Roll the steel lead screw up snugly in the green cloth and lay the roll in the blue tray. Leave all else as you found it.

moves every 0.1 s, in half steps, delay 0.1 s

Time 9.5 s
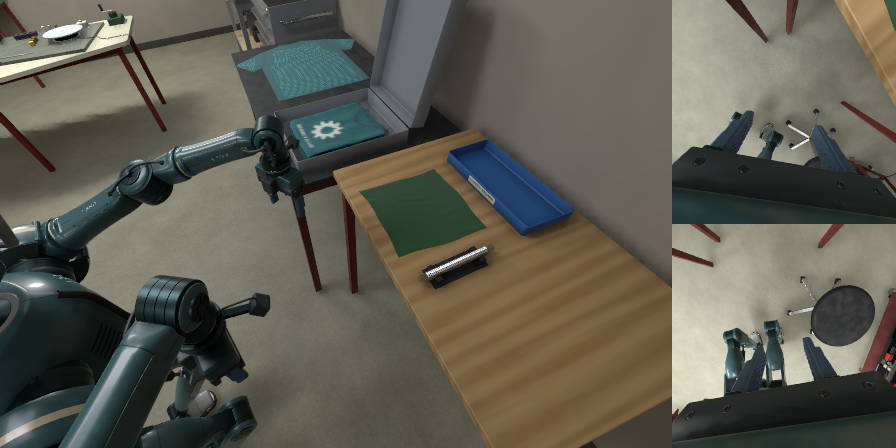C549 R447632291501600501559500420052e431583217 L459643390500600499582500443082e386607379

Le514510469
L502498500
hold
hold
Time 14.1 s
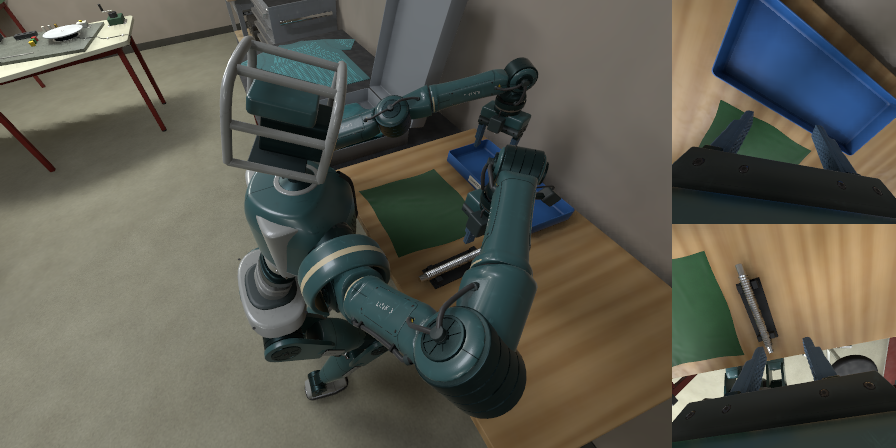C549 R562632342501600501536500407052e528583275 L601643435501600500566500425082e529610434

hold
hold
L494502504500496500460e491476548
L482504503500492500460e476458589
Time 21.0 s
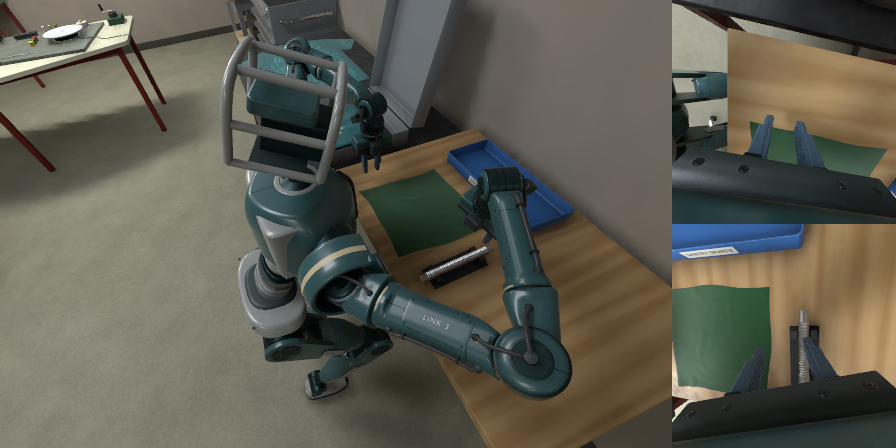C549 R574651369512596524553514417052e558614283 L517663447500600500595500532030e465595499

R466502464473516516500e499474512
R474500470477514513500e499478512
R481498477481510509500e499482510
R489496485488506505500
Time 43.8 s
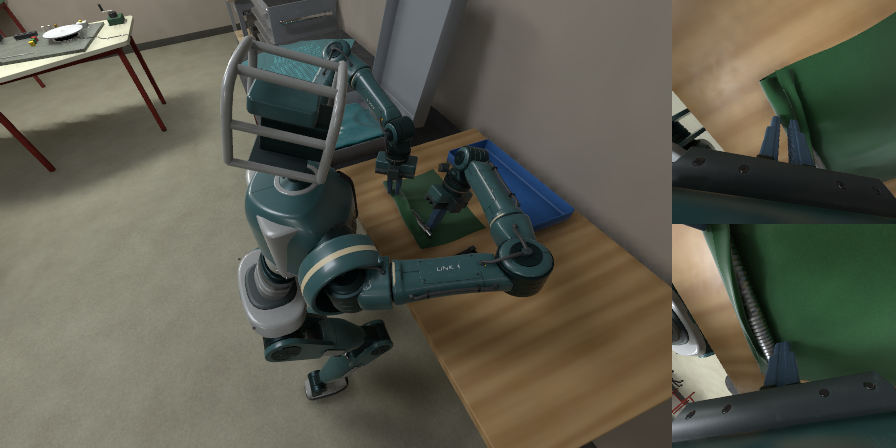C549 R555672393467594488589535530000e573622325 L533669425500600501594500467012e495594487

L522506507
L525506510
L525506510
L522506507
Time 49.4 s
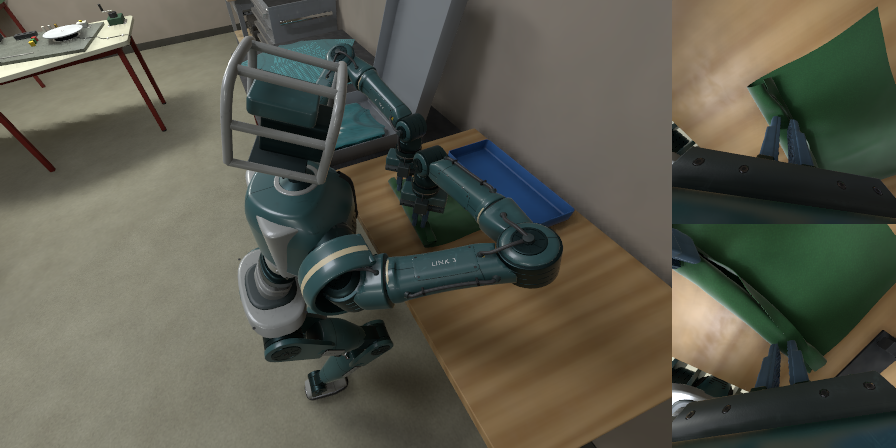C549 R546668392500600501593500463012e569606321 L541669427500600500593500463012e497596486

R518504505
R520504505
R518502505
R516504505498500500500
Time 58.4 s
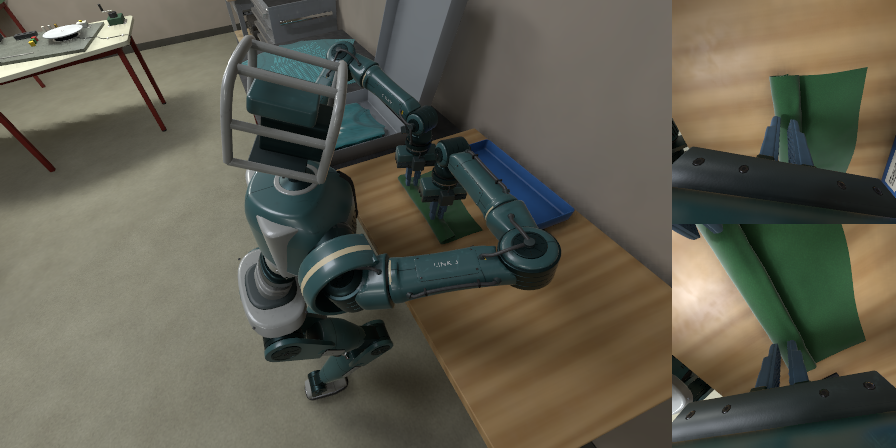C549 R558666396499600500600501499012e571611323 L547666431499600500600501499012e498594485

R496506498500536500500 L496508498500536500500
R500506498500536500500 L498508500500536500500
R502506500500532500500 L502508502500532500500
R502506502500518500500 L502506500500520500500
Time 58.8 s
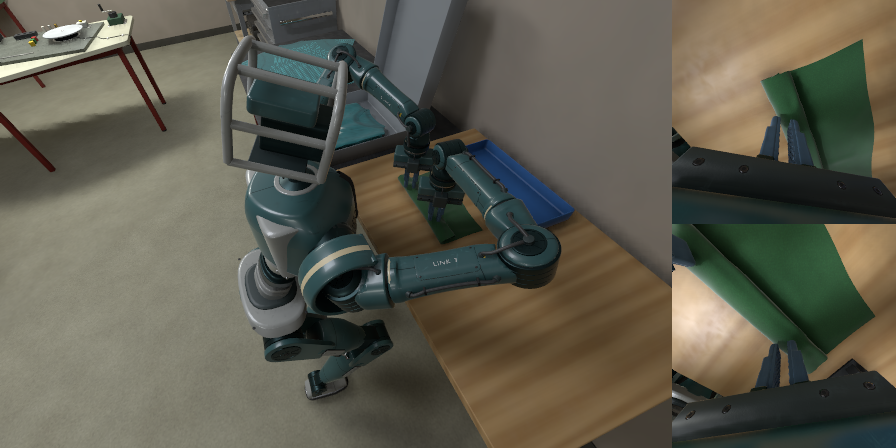C549 R557667396500600500596500472012e570609323 L546668430499600500596500472012e498596486

R502506502 L502506500
hold
R500502500500500500500
hold
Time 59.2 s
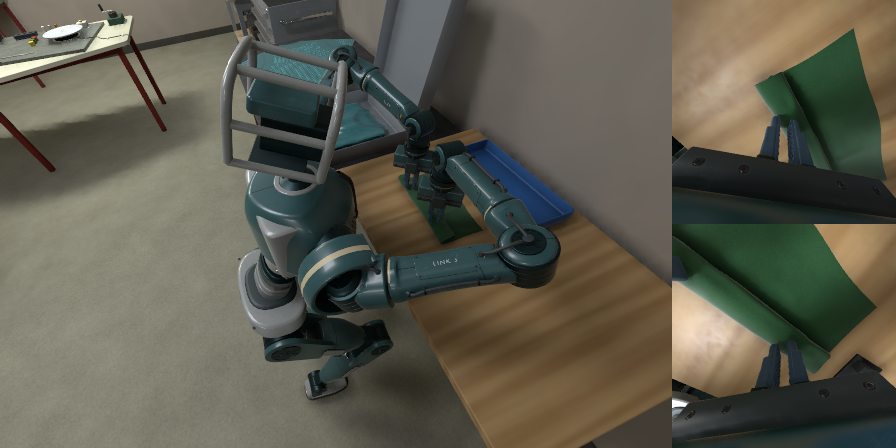C549 R557668396499600500593500464012e570610323 L546669430500600500593500463012e499597486

hold
R504496500 L502496500
R506492500 L506492500498498500500
R514496503 L518494505
R518502505 L524500507
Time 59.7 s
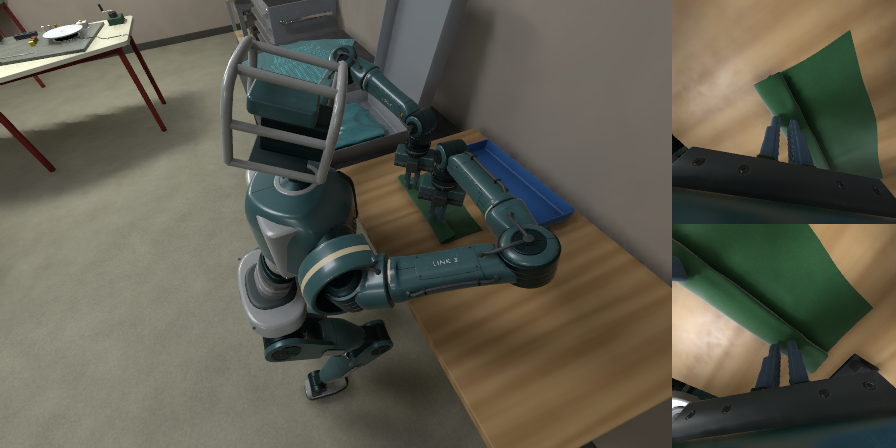C549 R558667396499600500593500464012e570609323 L547667431500600499593500464012e499597486

R512506505 L518506505
R500508500 L502510500
R484506495 L482508495
R471506490 L469504490e488488503
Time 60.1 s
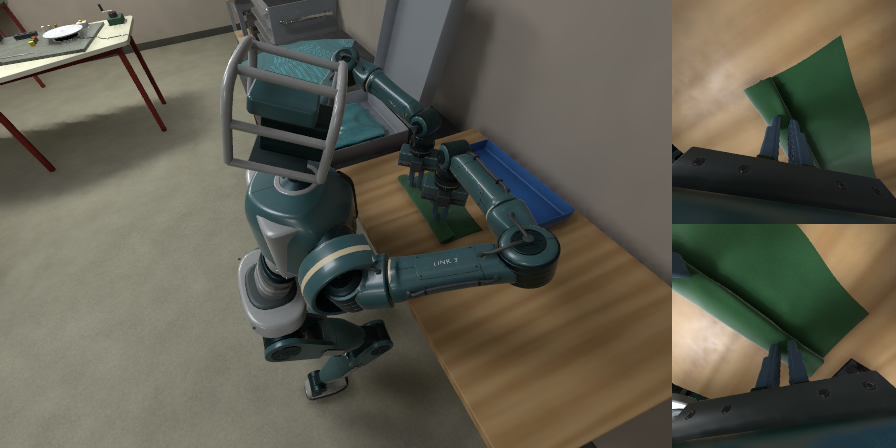C549 R560668397500600500593500464012e571610323 L550669431500600499593500464012e500599486

R461506486 L461504488
R457506483500500500500e496490494 L457504487
R457506485 L457506487
R463506488 L461504488
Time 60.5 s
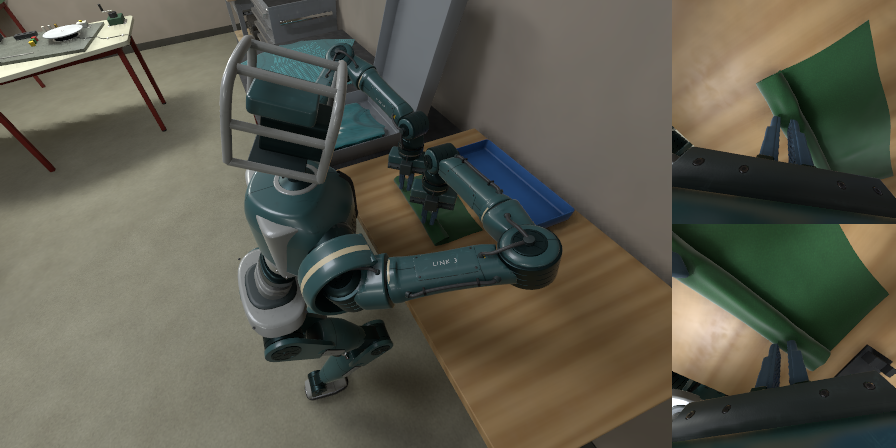C549 R551668394500600500593500464012e570608322 L541668429500600499593499464012e497596487

R478502493 L476496493
L496486498
L526490508
R500500500 L547502517
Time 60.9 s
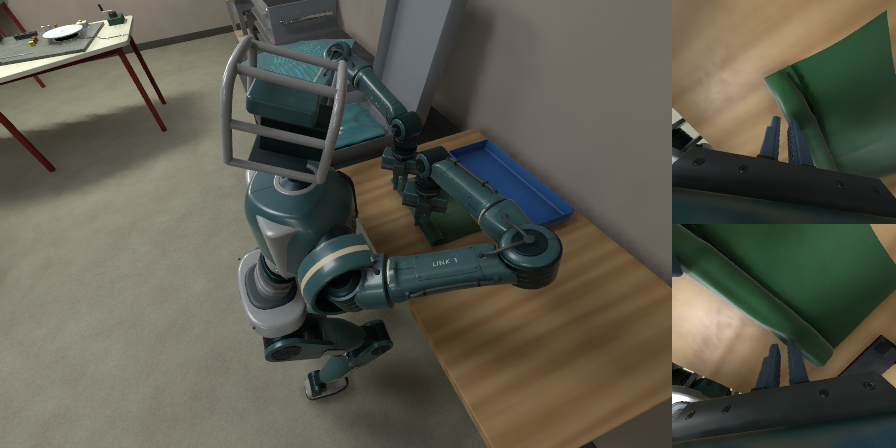C549 R547669393500600500593500464012e570608322 L538667427500600499593500464012e495595487

L535510512
L512512505
R498492500
R502486500 L500504500
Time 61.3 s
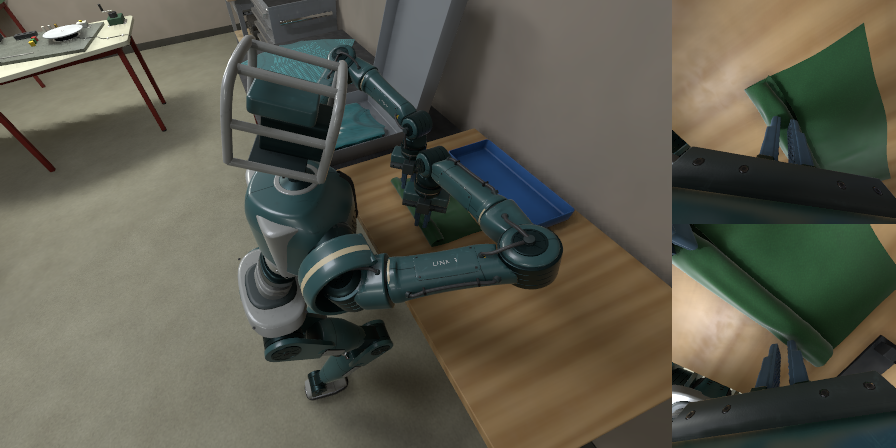C549 R547669393500600500593500464012e570608322 L544669430500600499593500464012e498597487

R525492510
R549502517
R537510512
R510510503 L498504500
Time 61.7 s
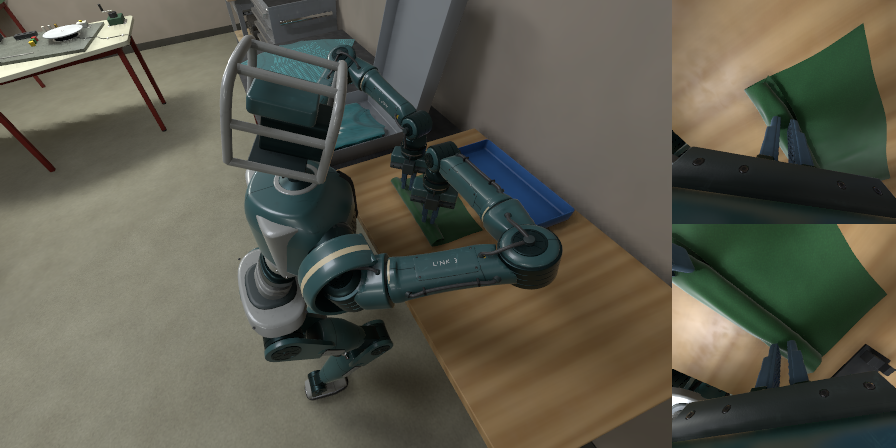C549 R554667395500600500593500464012e570608322 L544669430500600499593500464012e498597487

R488508495 L484504495
R475506490 L473504490
R465506488 L465504490e488488501
R459506485 L459504487
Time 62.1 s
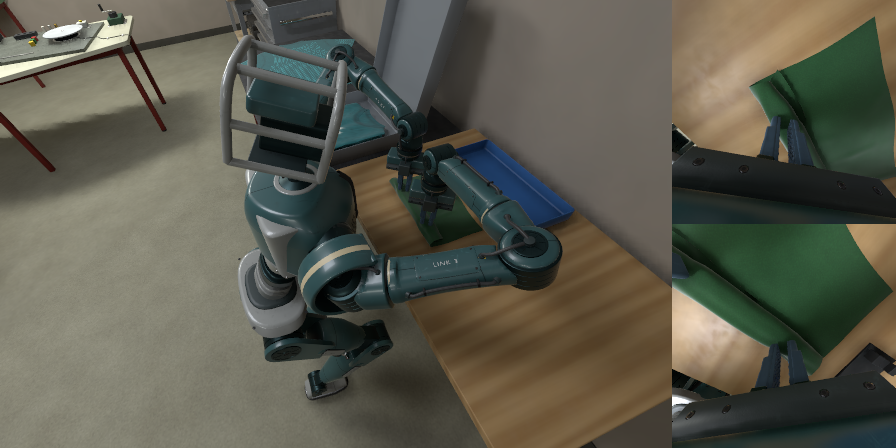C549 R551668394500600500593500464012e570609322 L540669428500600499593500464012e497597487

R461506486e496490500 L459504487
R467504488 L465504490
R478502493 L478502493
hold
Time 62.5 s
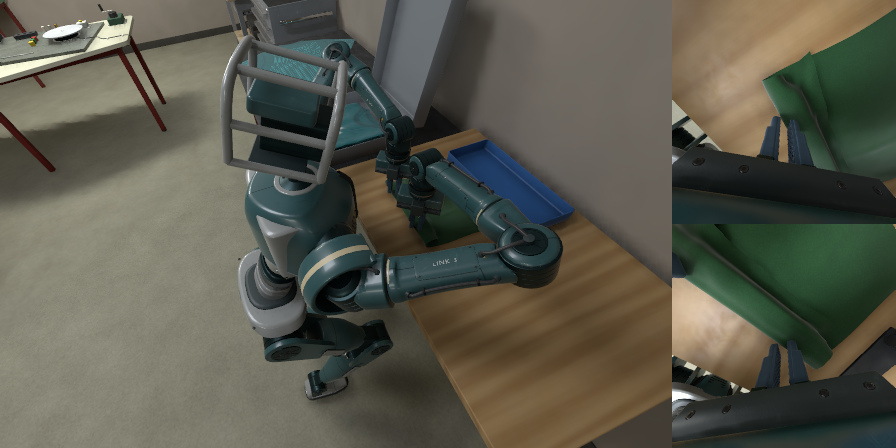C549 R543669391500600500593500464012e570607322 L533669426500600499593500464012e494595488

hold
hold
R502492502 L502494500502500500500
R504486504 L504490502
R512490505 L512492505
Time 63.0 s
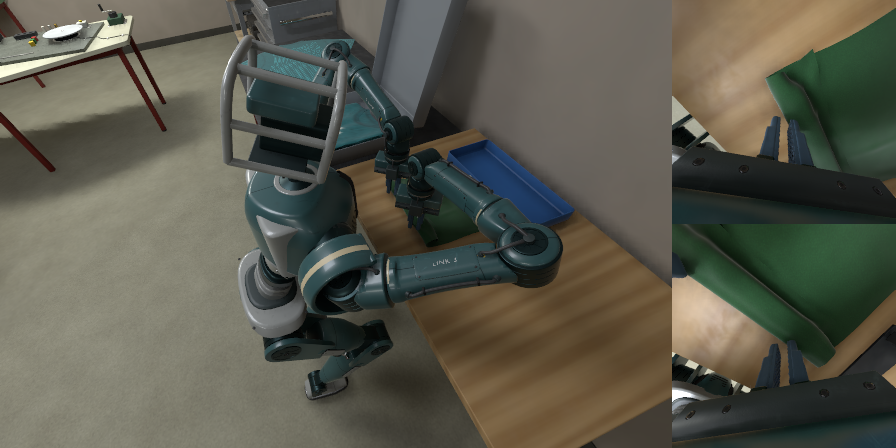C549 R543668391500600500593500464012e569607322 L532669425500600500593500464012e494594487

R520500507 L518500507
R516506505 L514506505
R506508502 L506508502
R500506500 L502508500
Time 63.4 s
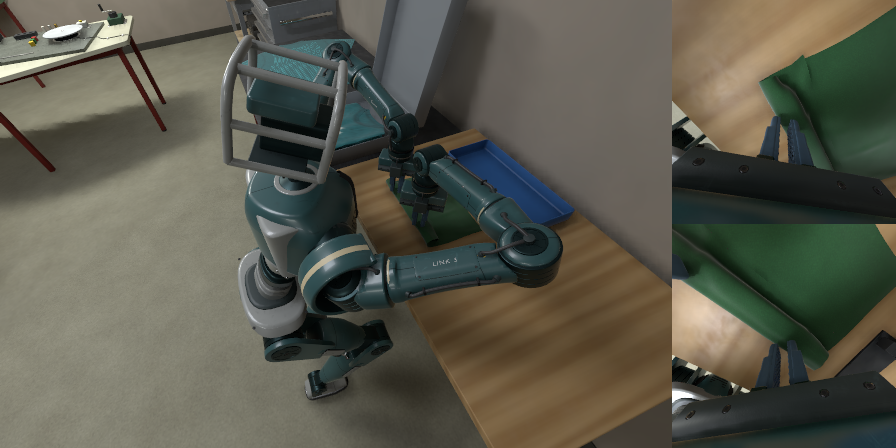C549 R546667392500600500593500464012e570607322 L535668427500600500593500464012e495595487

R502504500 L500508500
R510502503
R518502507
R514502505 L500504500
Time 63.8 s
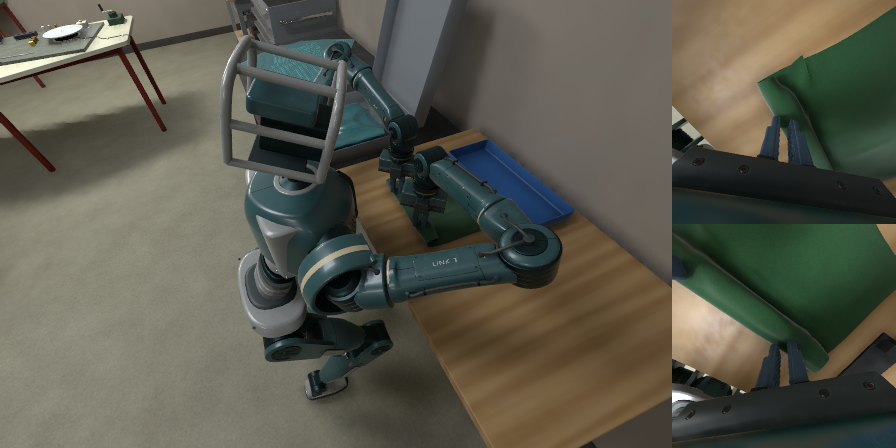C549 R547668393500600500593500464012e570608322 L535669427500600500593500464012e495595487

R506504502 L502502500
L508502502
L516502505
L520504507
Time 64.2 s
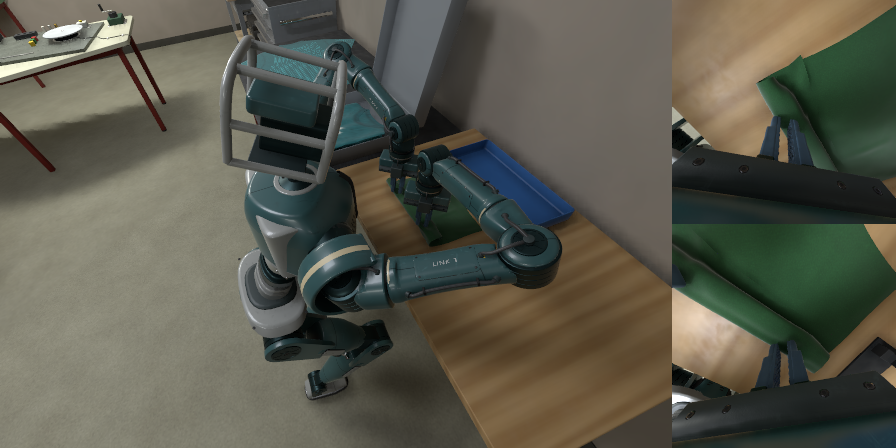C549 R548668393500600500593500464012e570608322 L536669427500600500593500464012e495595487

R500504500 L518504507
R500502500 L512504505
R502502500 L504506502
R510502503
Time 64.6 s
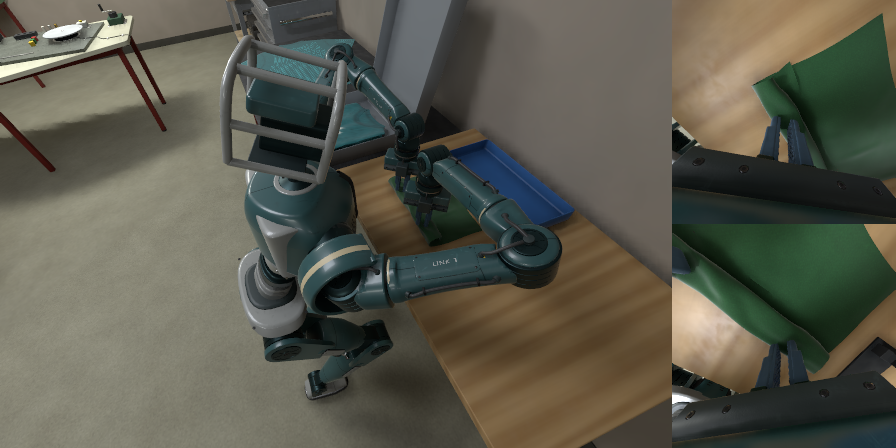C549 R548668393500600500593500464012e570608322 L540669428500600500593500464012e497596487

R518502505 L500506500
R510502503 L496506498
R494504500 L488506497
R482504495 L482504495
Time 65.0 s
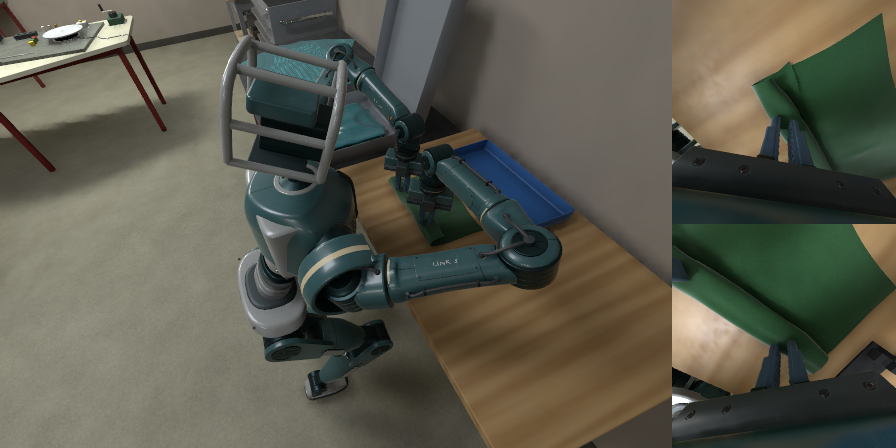C549 R551668394500600500593500464012e570609322 L539669428500600500593500464012e497596487

R476504493500500500500 L476506493e494490498
R476504493 L476506493
R480502493 L478506495
L486504497
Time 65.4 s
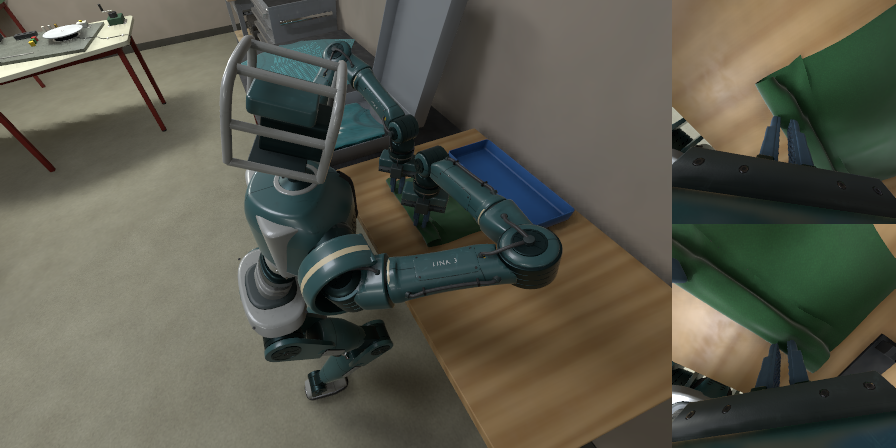C549 R546669392500600500593500464012e570608322 L535669426500600500593500464012e495594487

R496500500
hold
hold
R500494502
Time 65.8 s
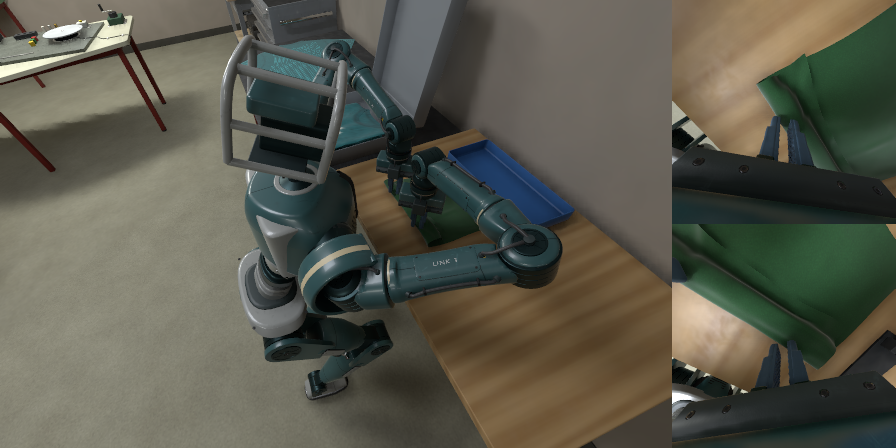C549 R545669392500600500593500464012e570608322 L534669426500600500593500464012e495594487

R504488506
R519490511
R531498512e500498500
R526506508
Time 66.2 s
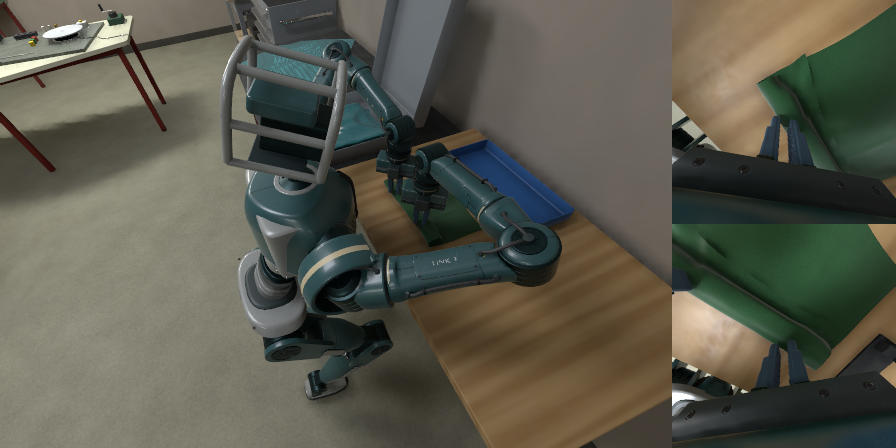C549 R548667394500600500593500464012e570608323 L534669426500600500593500464012e495594487

R514508505
R504506502
R502504500
R510502503
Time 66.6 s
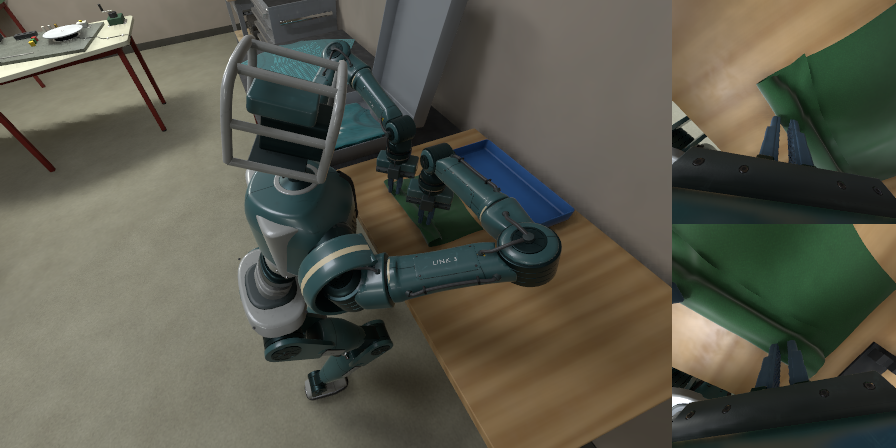C549 R550668395500600500593500464012e570608323 L534669426500600500593500464012e495594487

R520502505
R524502507
R524502507
R520498507
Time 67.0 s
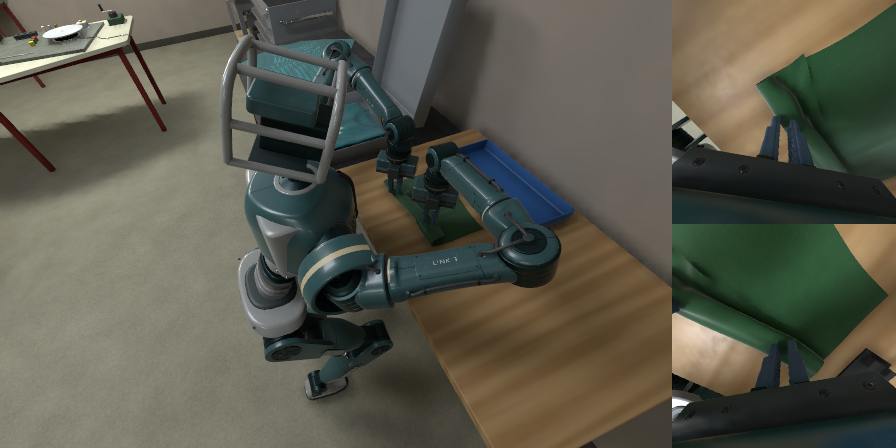C549 R554668396500600500593500464012e570609323 L534669426500600500593500464012e495594487

R518494505
R522496507
R527502510
R522510507
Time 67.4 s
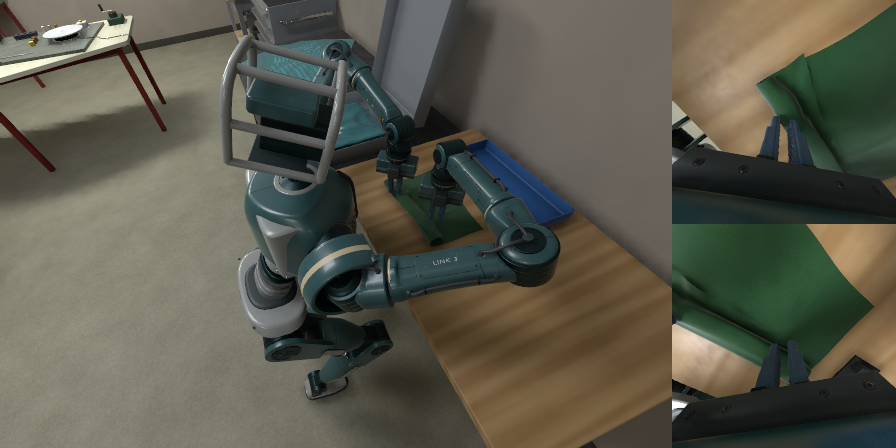C549 R559667397500600500593500464012e570609323 L534669426500600500593500464012e495594487

R510516505
R502518502
R500518500
R498514500
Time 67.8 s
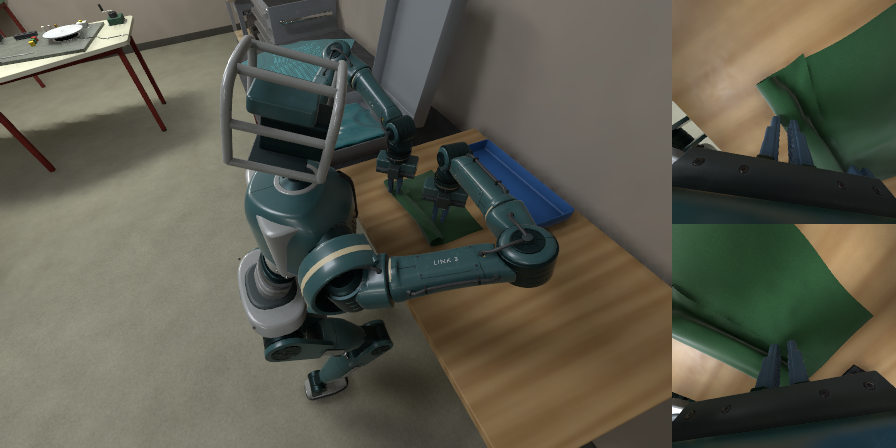C549 R561671398500600500593500464012e571611324 L534669426500600500593500464012e495594487

R494510498
R488506495
R484504495
R482502495e498492498
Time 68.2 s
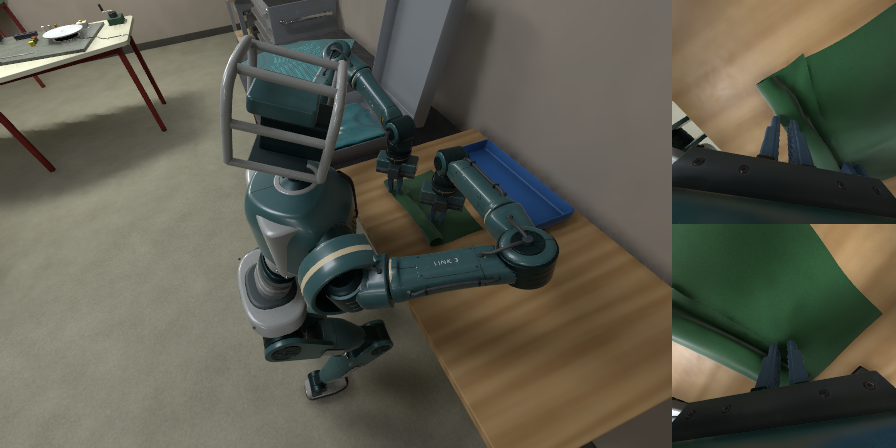C549 R559673397500600500593500464012e571612324 L534669426500600500593500464012e495594487

R482500495
R484498495
R488500495
R498500500
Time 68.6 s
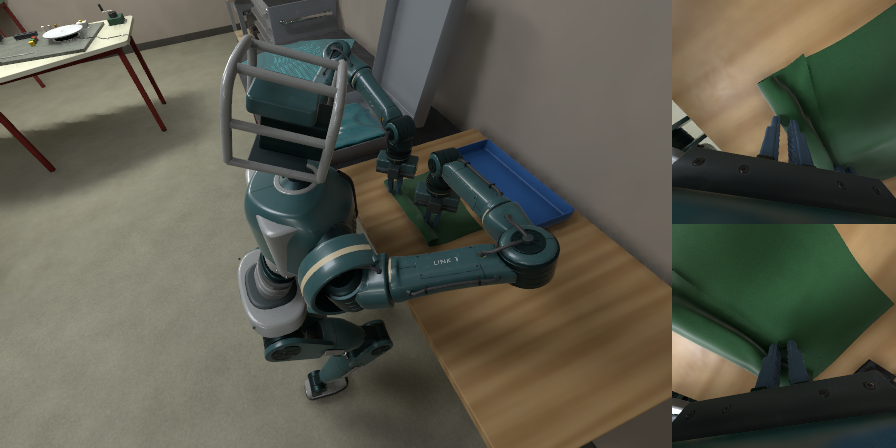C549 R556673397500600500593500464011e571611324 L534669426500600500593500464012e495594487

R508500502
R512502505
R514504505
R508504502
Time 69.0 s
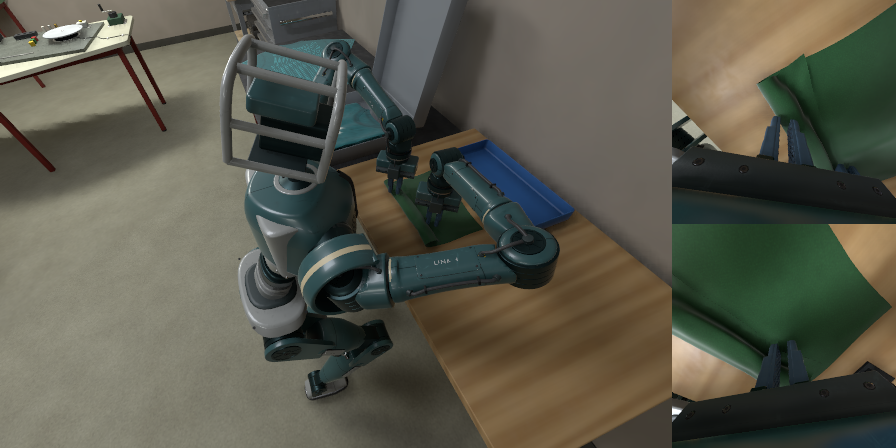C549 R557673397500600500593500464012e571611324 L534669426500600500593500464012e495594487

R504504500
hold
R500502500
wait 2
R502502500 L498496500
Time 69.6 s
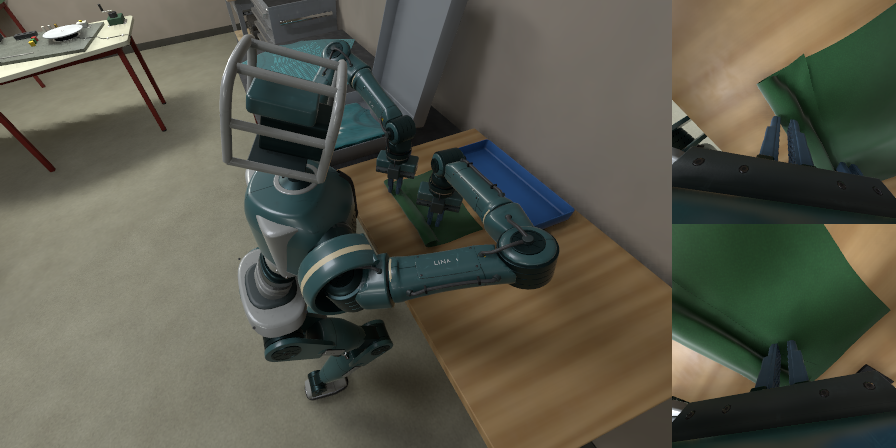C549 R558674397500600500593500464012e571612324 L534669426500600500593500464012e495594487

L502490500
L526488506
L549492515
L559500520
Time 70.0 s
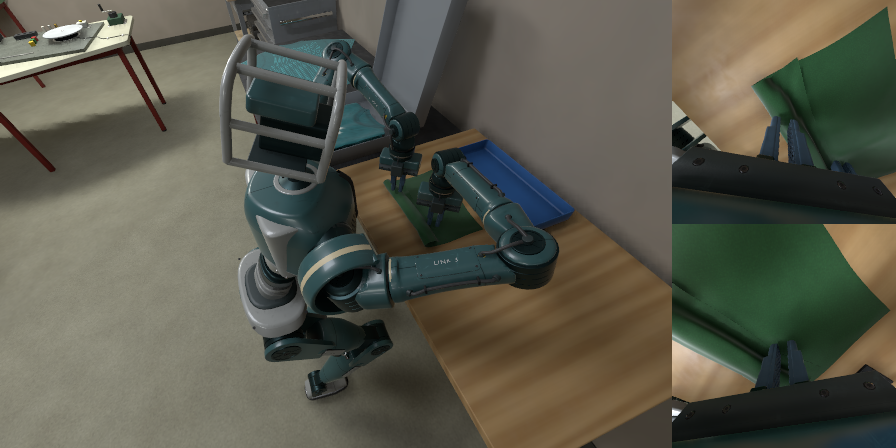C549 R558674397500600500593500464012e571612324 L537667427500600500593500464012e495594487

L555508517
L537516512
L516522505
L504522500
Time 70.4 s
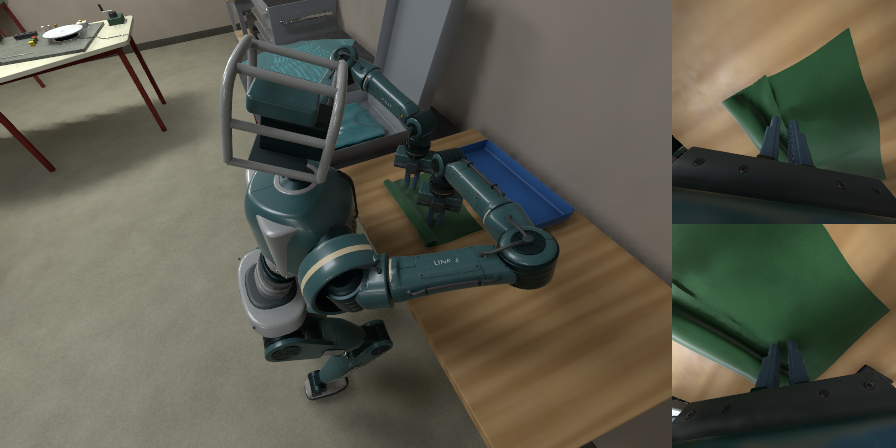C549 R558674397500600500593500464012e571612324 L547669430499600500593501464012e499597486

L500520500
R498500500 L496516500
R496498500 L494512498e500498498
R488496495 L488506495e496494498
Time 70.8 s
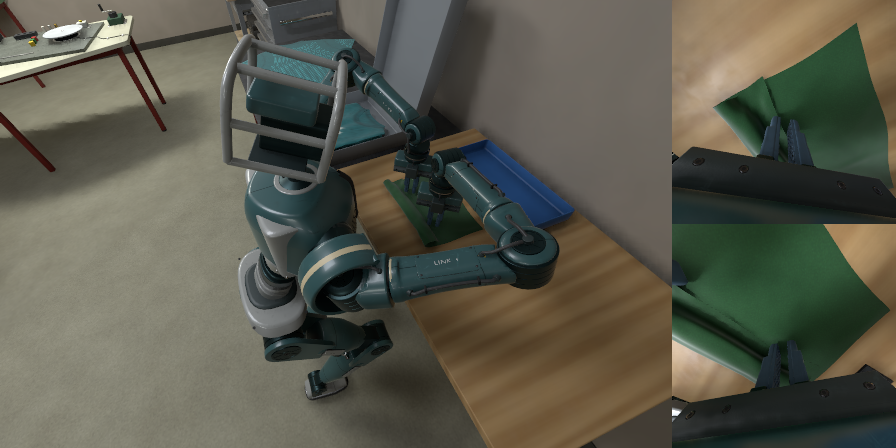C549 R558674397500600500593500464012e571612324 L547673430500600500593500464012e500599486

R482498493 L482502495
R480498493 L480500495
R480500495 L482500495
R480500495 L480500493
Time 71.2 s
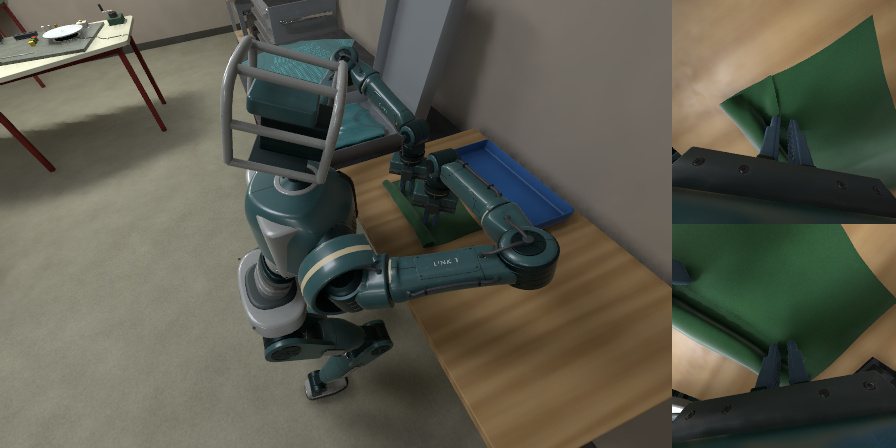C549 R554673396500600500593500464012e571612323 L543674429500600500593500464012e499598486

R480500493 L480500493
R482500493 L482500495
R484500495 L486500495
R494498500 L494498498
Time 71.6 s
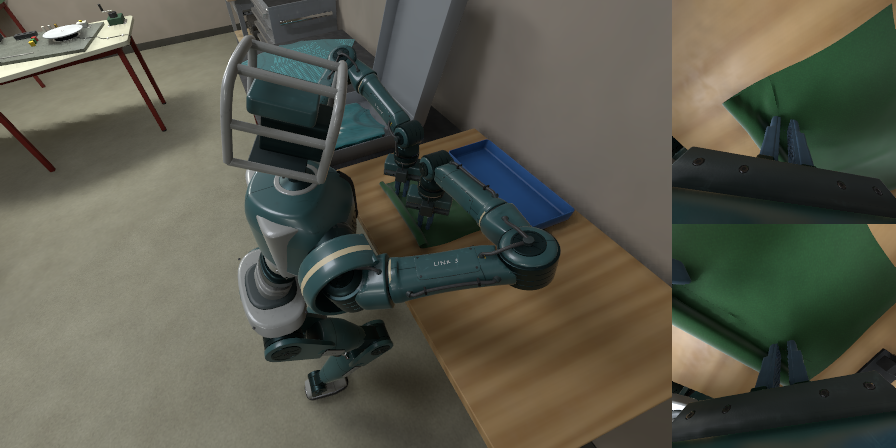C549 R550673395500600500593500464012e571611323 L539674428500600500593500464012e498598487

R502496502 L502494500
R506486502e496486500 L504486502
R502478500 L502478502
R494472498 L496472498
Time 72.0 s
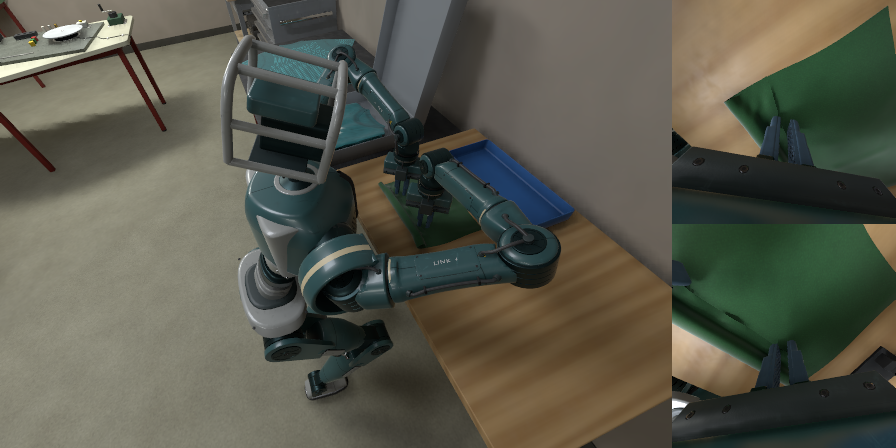C549 R550671395500600500593500464012e571610323 L539671428500600500593500464012e498597487

R486472495 L486472495
R473482490 L471482490
R459492485 L457492487e484484501
R457502485 L455502485e486486499
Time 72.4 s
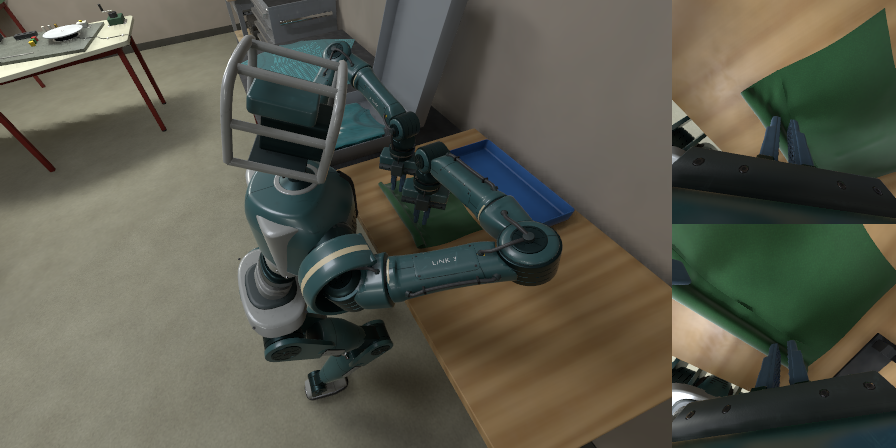C549 R546666393500600500593500464012e570607322 L535667426500600500593500464012e495595487

R461506486 L461506488
R474508492 L476508493
R490508497 L492508496
R498508500 L498508498
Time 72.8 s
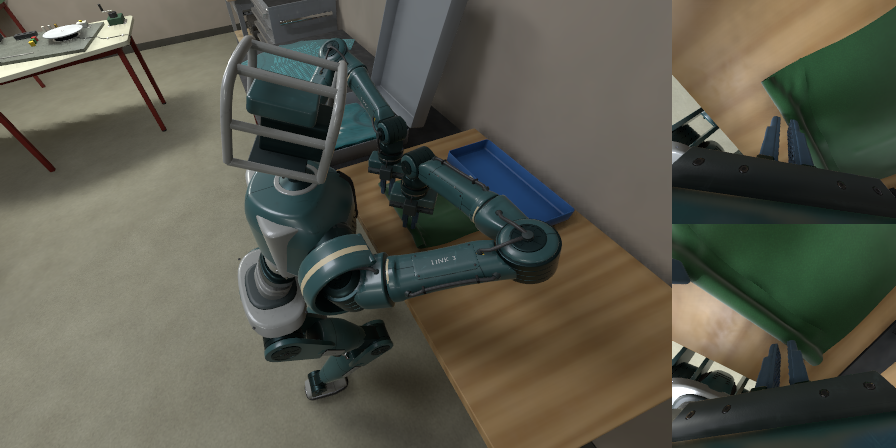C549 R539667391500600500593500464012e569606323 L528668424500600500593500464012e493593487

R502506500 L500506500
L500504502
hold
R500502500
hold
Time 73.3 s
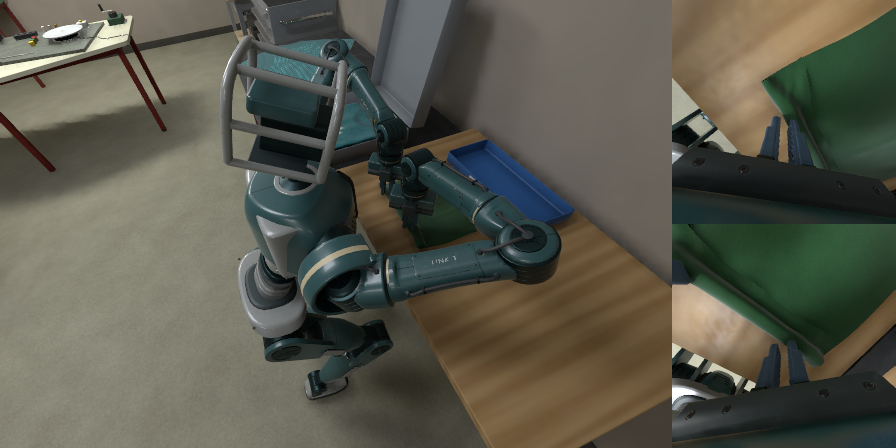C549 R539668391500600500593500464012e569606323 L528669424500600500593500464012e493593487

R502502500 L502502500
R506504500 L508502502
R514504503 L514504505
R522504505 L524504507
R529506510 L531504510
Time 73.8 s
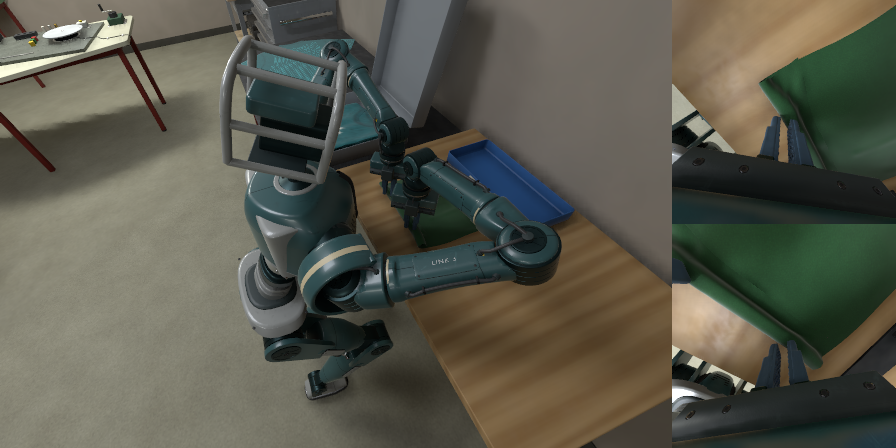C549 R541668391500600500593500464012e569607323 L530669424500600500593500464012e494594487

R537506512 L537504512
R541506513 L539504514
R539506512 L539504512
R533506510e500500502 L533504510500502500500e512502493
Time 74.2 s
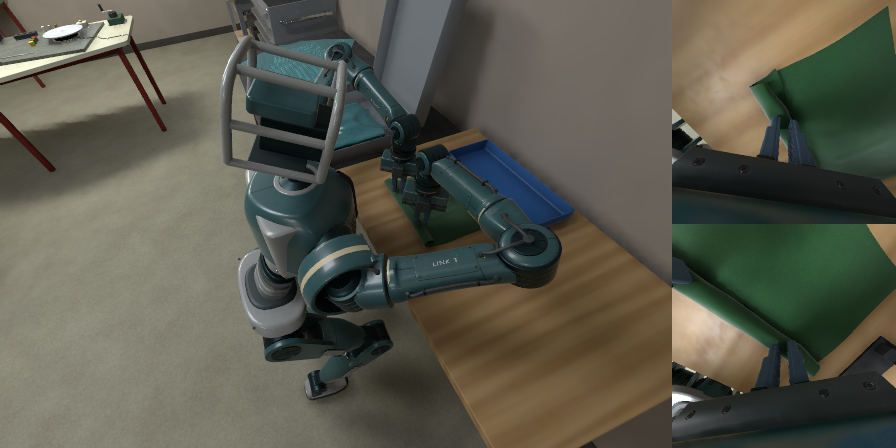C549 R548668394500600500593500464012e570608322 L538669427500600500593500464012e496596487

R522506505 L522506507
hold
R502508500
hold
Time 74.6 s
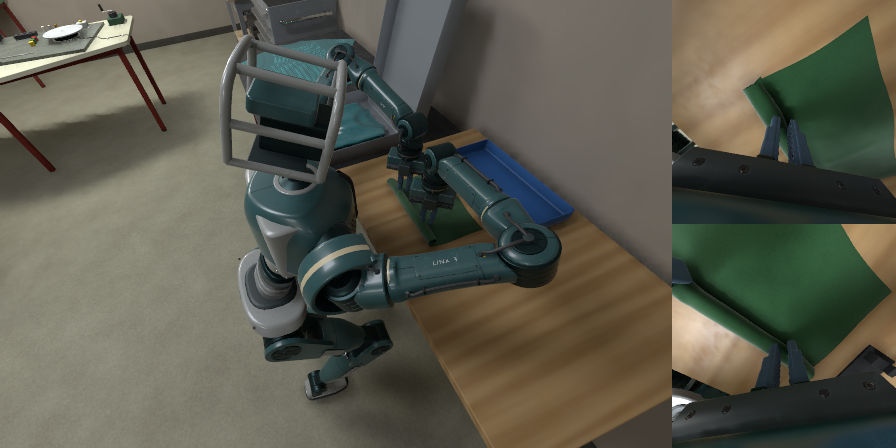C549 R552668395500600500593500464012e570608322 L541668428500600500593500463012e497596487

R502506498 L500504500
R504498498 L502496502500498500500
R500490496498500498500 L500488502
R477492489 L476492495
R453500483 L453500485
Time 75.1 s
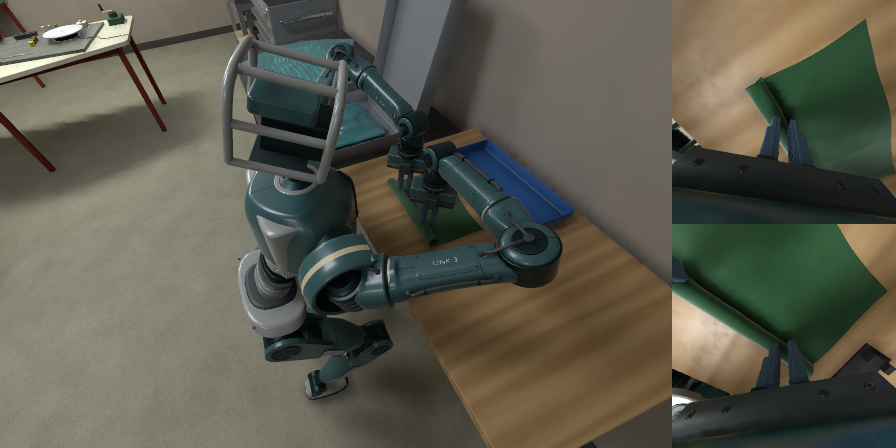C549 R552667394500600500593500464012e570608322 L541667428499600500593500464012e497596487

R467506488 L467506488
R494508498 L494508498
R520508507 L520508507
R535506512 L535506512
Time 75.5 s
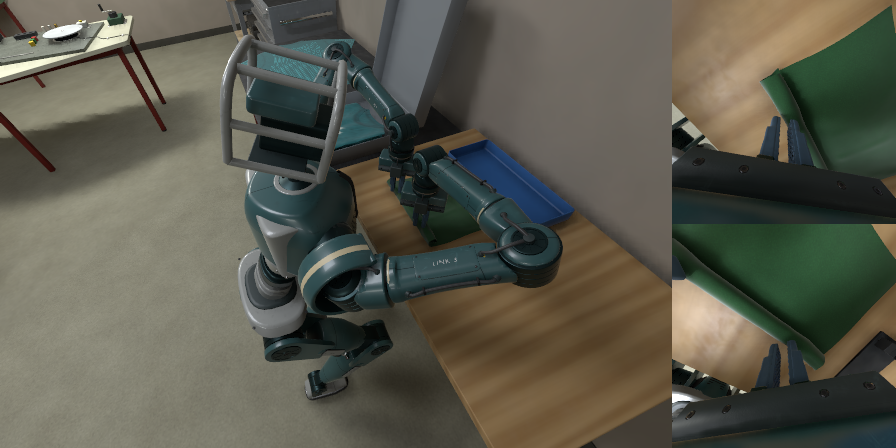C549 R547668392501600500593499464012e570607322 L536668427500600500593500464012e495595487

R545504515 L545504515
R551504517 L551504517e517504489
R551504517 L551504517
R545502515 L545500515
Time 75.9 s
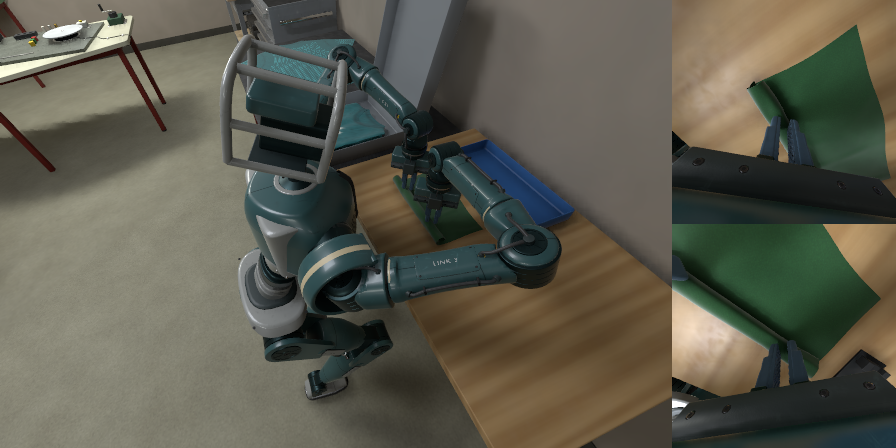C549 R557668396500600500593500464012e570609323 L546669430499600500593500464012e498597486

R529496510 L529494510
R508488502 L506486502
R469490490e494484494 L469490488
R441500480e495484490 L441500480
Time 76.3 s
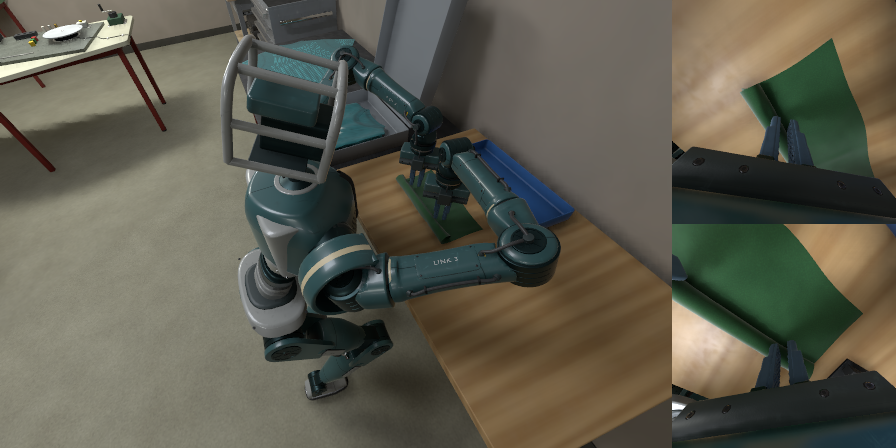C549 R561667397500600500593500464012e571610324 L550667432499600500593500464012e500597485

R459508485 L457506485
R492508498 L490510497
R520508505 L520510507
R535506512 L535504512
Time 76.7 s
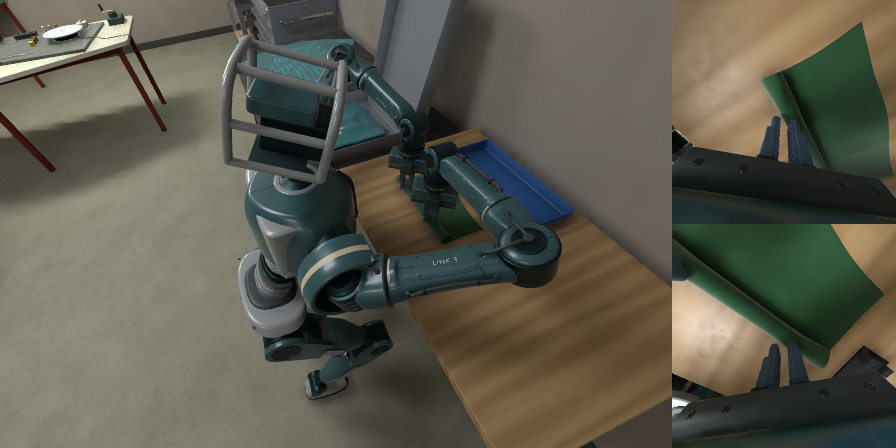C549 R554668395501600500593499464012e570608322 L543668429500600500593500464012e497596487

R545506515 L545504515
R551504517 L553504517
R551504517 L551504517
R545502515 L545502515e517504487
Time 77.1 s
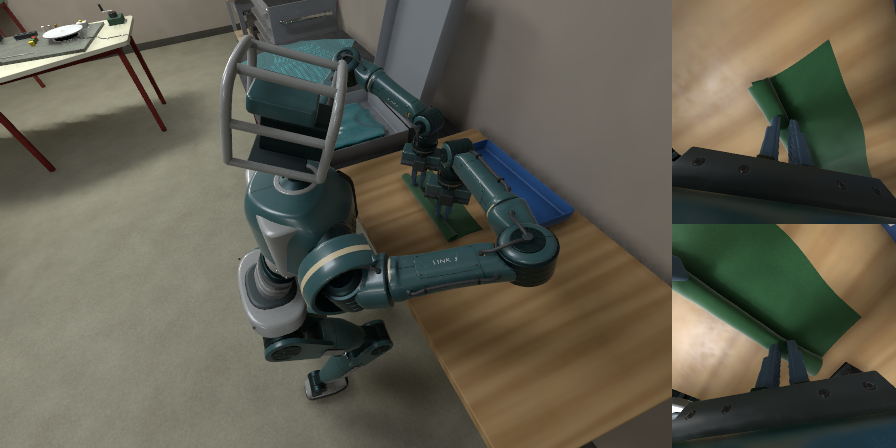C549 R563668398501600500593499464012e571610324 L552668432500600500593500464012e501599485

R529496510 L529494510
R508488502 L508486502
R469492490e495484492 L469492490
R441500480 L441500480
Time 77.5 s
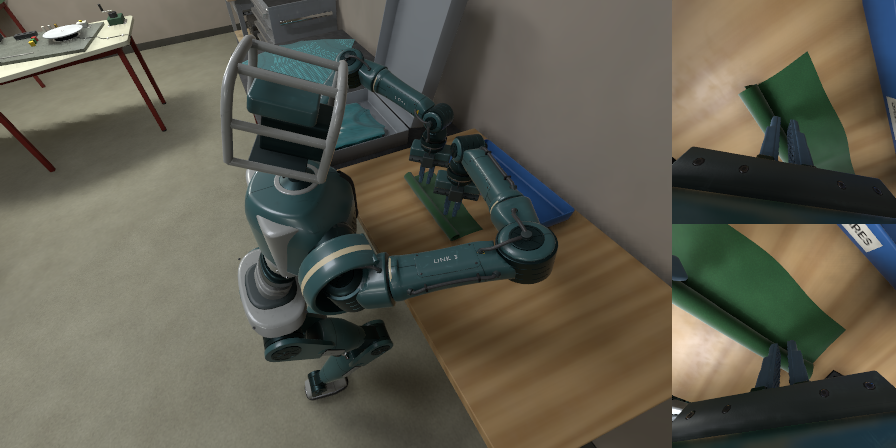C549 R568666400500600500593499464012e571611326 L557667434499600500593501464012e503599483

R457506485 L457506485
R490508497 L490508497
R520508505 L520508507
R535504512 L535506512
